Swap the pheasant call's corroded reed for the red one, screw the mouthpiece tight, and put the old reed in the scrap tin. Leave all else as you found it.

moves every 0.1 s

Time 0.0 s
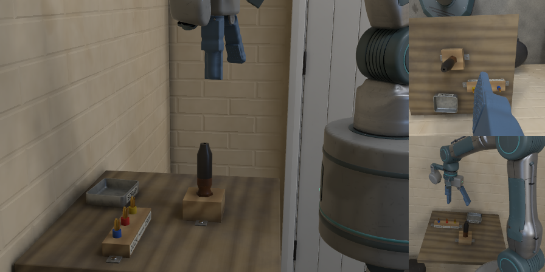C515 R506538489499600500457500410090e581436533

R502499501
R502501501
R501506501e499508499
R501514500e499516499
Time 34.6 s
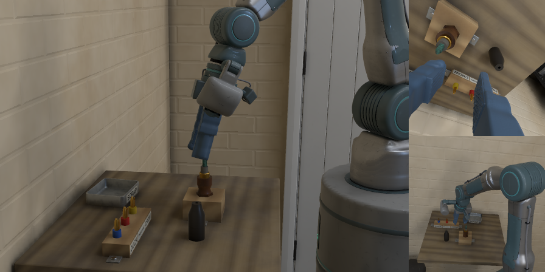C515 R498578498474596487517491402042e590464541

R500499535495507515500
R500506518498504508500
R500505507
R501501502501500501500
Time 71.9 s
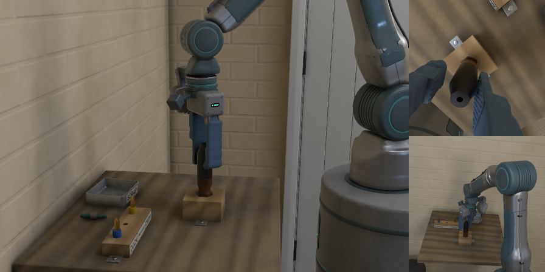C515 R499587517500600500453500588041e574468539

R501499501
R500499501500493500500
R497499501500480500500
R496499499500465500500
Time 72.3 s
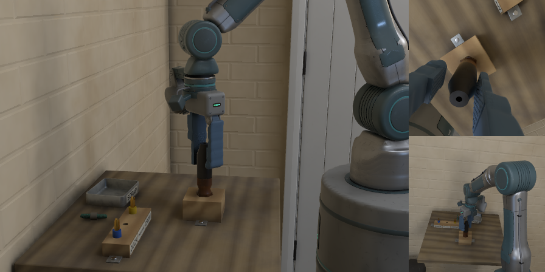C515 R498587517500600500438500578041e573468539

R495499496500453500500
R496498493500447500500
R497498492500444500500
R499499492499443500500
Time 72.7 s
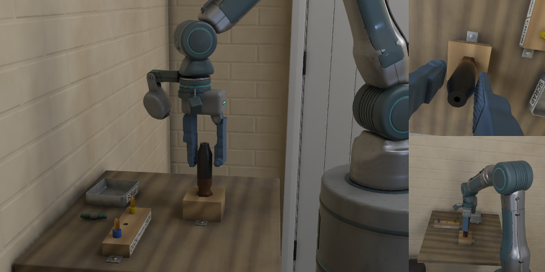C515 R496587514500600501401500517041e571469538

R501499492499443500500
R503498492499444501500
R505498492499444501500
R506498494499448500500
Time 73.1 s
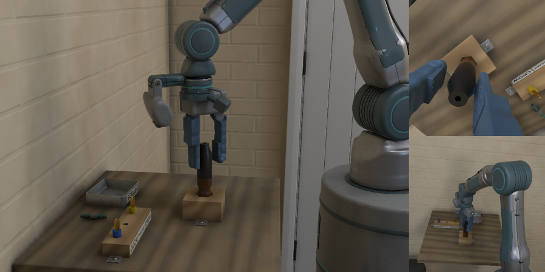C515 R497587511500600500418500442041e571469537

R507499496500456500500
R506499499500470500500
R504499500500486500500
R502499501
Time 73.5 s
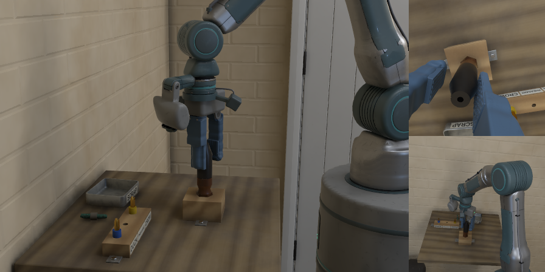C515 R499587510500600500444500417041e572469536

R501499501499500500500
hold
R502498501500500500500
R502499500
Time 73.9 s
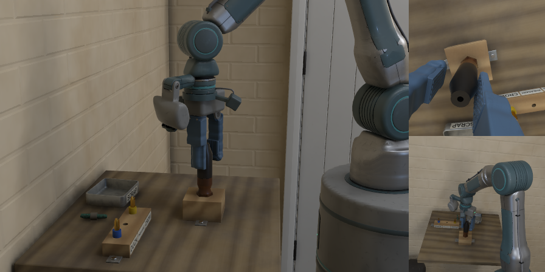C515 R499587510500600500444500417041e572469537

hold
R501499500
hold
R501499501500500500460
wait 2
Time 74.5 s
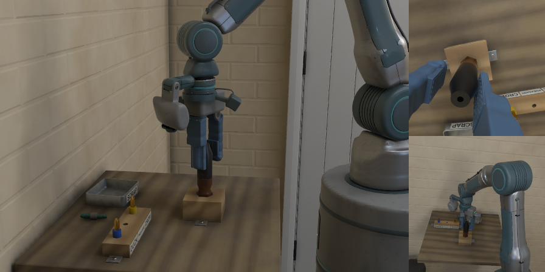C515 R499587510500600500444500417037e572469536

hold
hold
hold
R501498501500507500500
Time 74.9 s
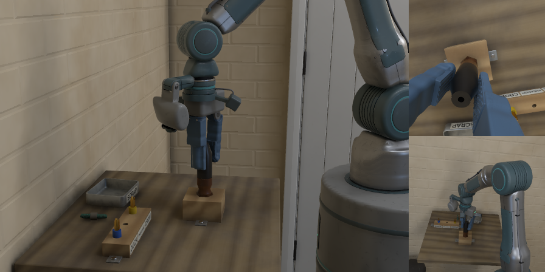C515 R499587510500600500444500417030e572469536

R500498502500520500500
R499498504500535500500
R498498505500547500500
R498499507500554500500
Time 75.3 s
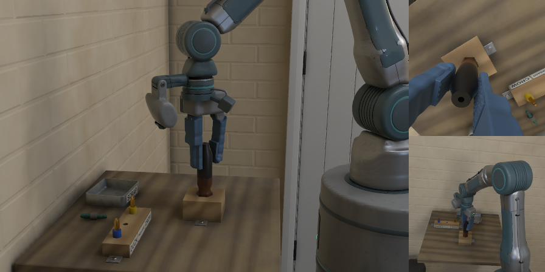C515 R498587512500600500415500448030e572469537

R499499507500557500500
R501499508500557500500
R502498508501557500500
R503498507501554500500
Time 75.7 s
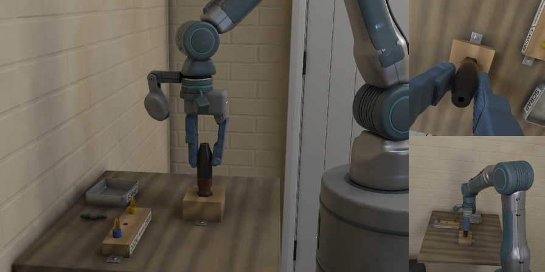C515 R497587514500600500403500524030e572469538

R504498506501549500500
R504498505501542500500
R505498505500537500500
R505498503500530500500
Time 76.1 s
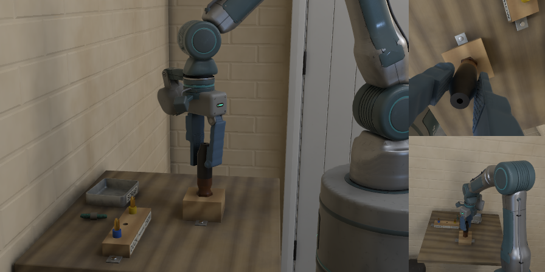C515 R498587516499600500432500574031e573468539

R505498503500524499500
R504498502500516499500
R503498502500509500500
hold
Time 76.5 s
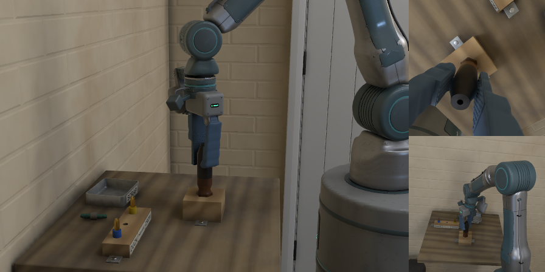C515 R499587517500600499451500587030e574468539

hold
R503499502501501500510
hold
hold
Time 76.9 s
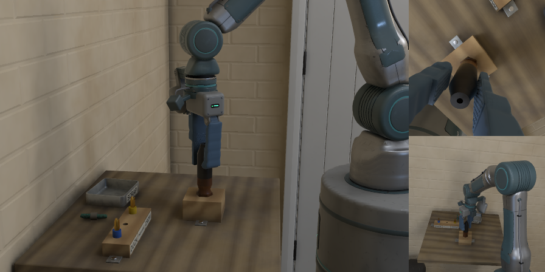C515 R499588517500600500451500587040e574468539

R501498500500501500500
R500497500500500500500
R499488501500496500500
R498477502500491500500
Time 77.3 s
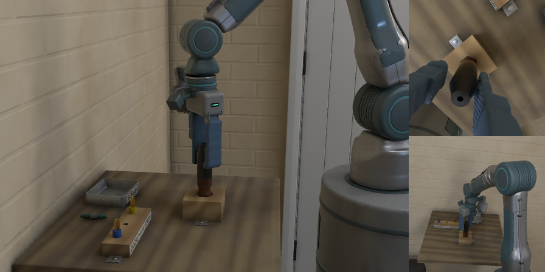C515 R499586517500600500451500587040e574468539

R498465502500483500500
R495459499500476501500
R486460496499464503500
R476468492499453505500
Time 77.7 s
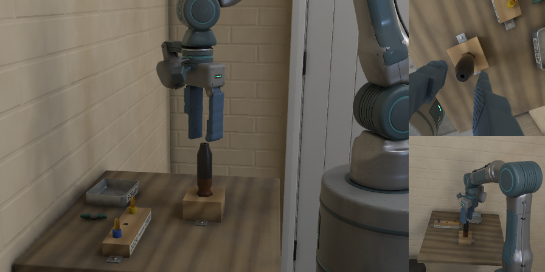C515 R497573517499600500430499572040e579466541

R465483490500446508500
R458495488502443511500
R456503488503442512500
R455504488505442513500
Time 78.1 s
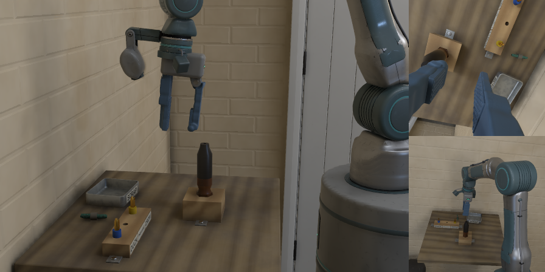C515 R480568512487599497401487495040e573469539

R455506488507442514500
R455509487509443515500
R456512487511443516500
R456516488513444516500
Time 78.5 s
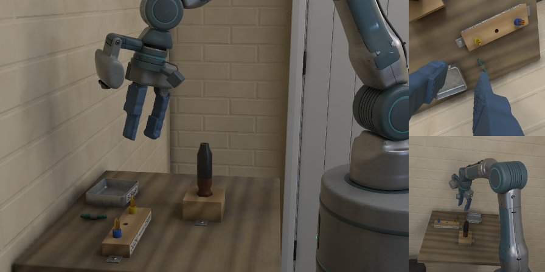C515 R462572507473596493438477425040e563473536

R458525489513449517500
R462537491512457517500
R474549494508473515500
R486554498503488511500
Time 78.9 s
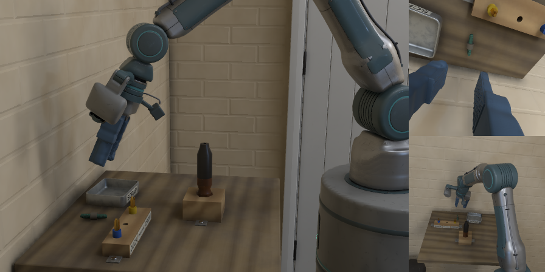C515 R447583503460591488493484402040e552479533

R496547500500497508500
R499534501499500506500
R501517501
hold
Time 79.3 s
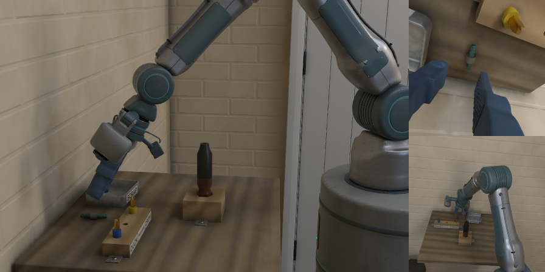C515 R445601502452587487500485401040e546484531

hold
hold
R501499500
R498505500500500500486
R493516499
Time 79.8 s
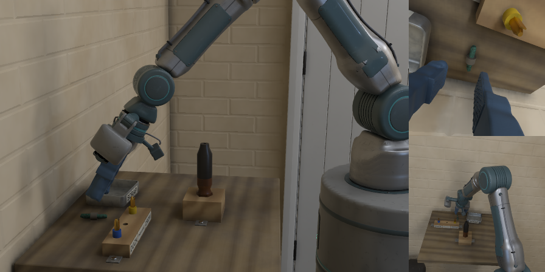C515 R444601502452587486500484401040e545484531

R491523500
R491524501
R494517502
R498511502
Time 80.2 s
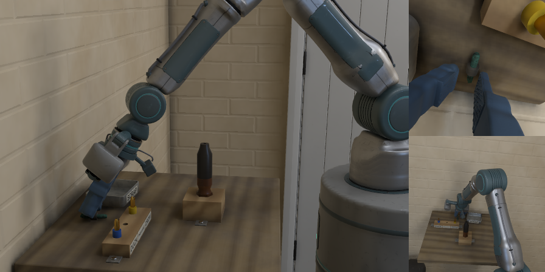C515 R440611502452587487500484401026e539490530

R501505502
hold
hold
R501499500500501500500
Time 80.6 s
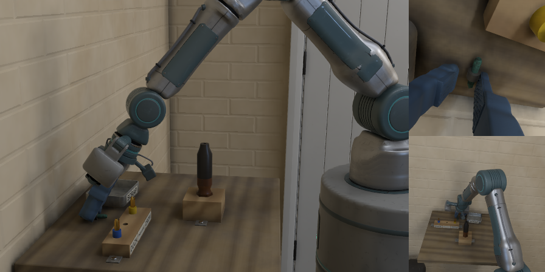C515 R440612503452587486500484401026e538491530

hold
R501499500500500500482
hold
hold
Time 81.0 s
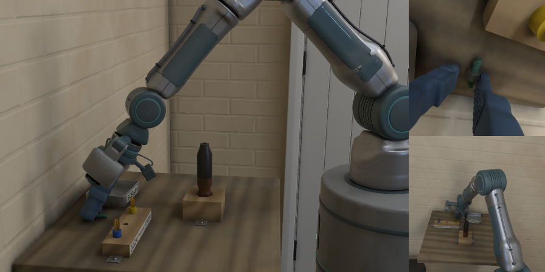C515 R440612503452587487499484401020e538491530

hold
hold
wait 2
R501499500500500500504
hold
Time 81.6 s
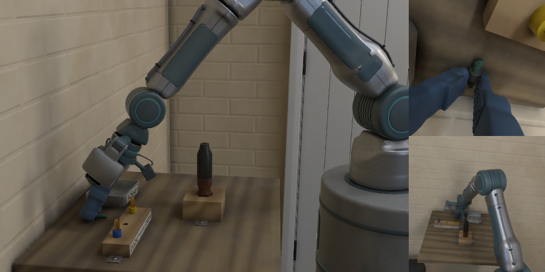C515 R440612503452587487499484401013e538491530

hold
hold
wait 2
R501488500
R502477502
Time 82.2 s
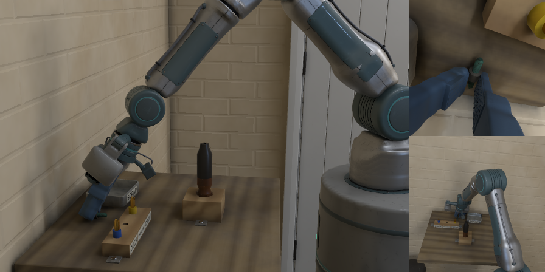C515 R440611503452587487499485401013e538491530

R503465509500501500500
R505465519500503500500
R507475535500506499500
R509490548500508498500
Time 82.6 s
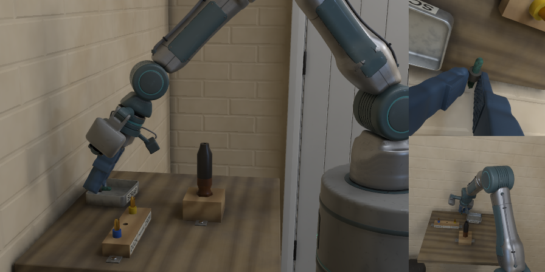C515 R442599512452587489494484401013e545484534

R510500555500509498500
R511502553501509499500
R510501541501507499500
R507500528501505499500
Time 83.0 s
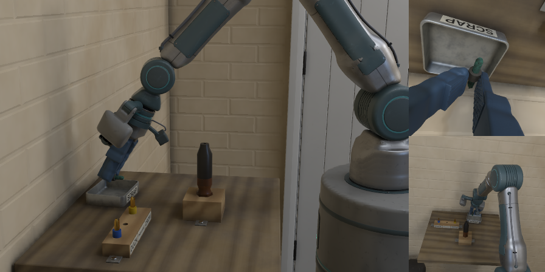C515 R445600531453588494483485403013e547481542

R503500514
R501499506
R501498501
hold
hold
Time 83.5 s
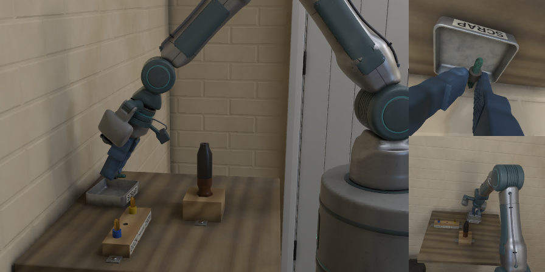C515 R446600533453588496482485403013e548481543

R501506498
R500513497
R500519497
R501518499
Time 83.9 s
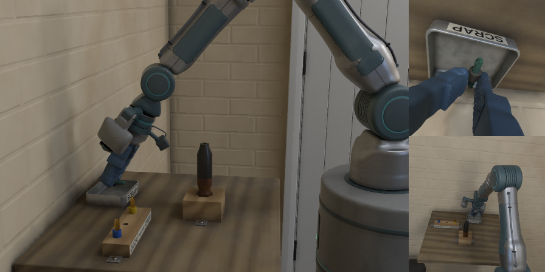C515 R445605532454588496482485403013e545483542

R502516500
R501512501
R501507501
hold
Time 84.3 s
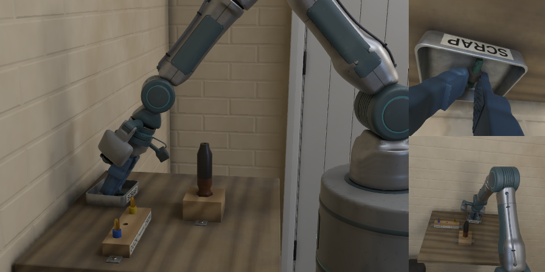C515 R445611532453588495482485403013e542486542

hold
hold
hold
R501499500500500500516
hold
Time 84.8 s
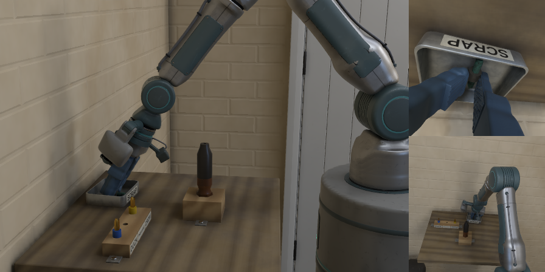C515 R445611532453588495482485403016e542486542

hold
hold
R501491500
R501479500
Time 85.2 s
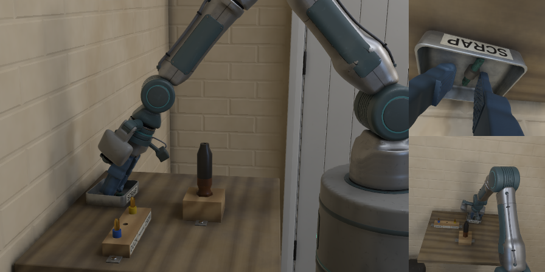C515 R445609532454588495482485403029e542486542

R502464500
R505455501
R508448501
R513446502
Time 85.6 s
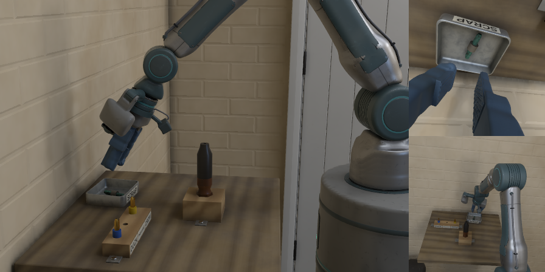C515 R447594533453588496482485403029e551479543

R515451502
R513461502
R508476501
R504489500
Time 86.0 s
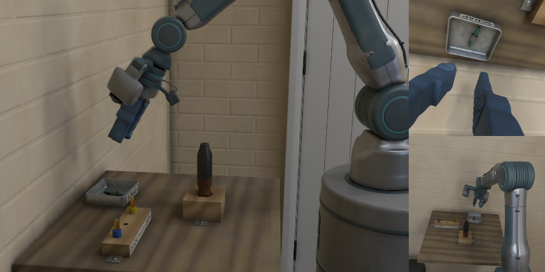C515 R451578533453588496482485403029e562472544

R502497500
hold
hold
hold
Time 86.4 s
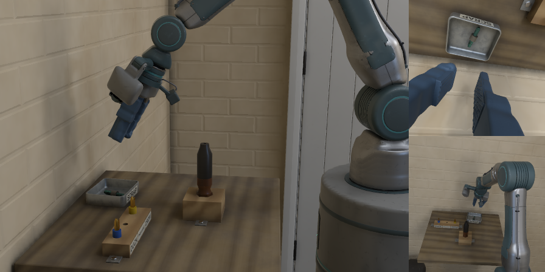C515 R451578533454588496482485403029e563472544

hold
hold
hold
hold
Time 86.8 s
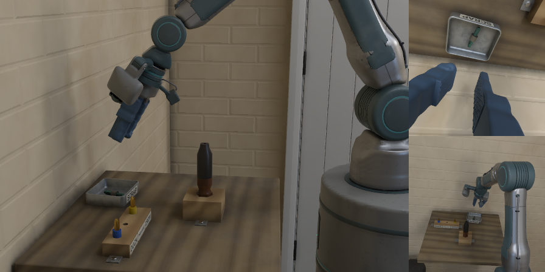C515 R451578533453588496482485403029e563472544

done
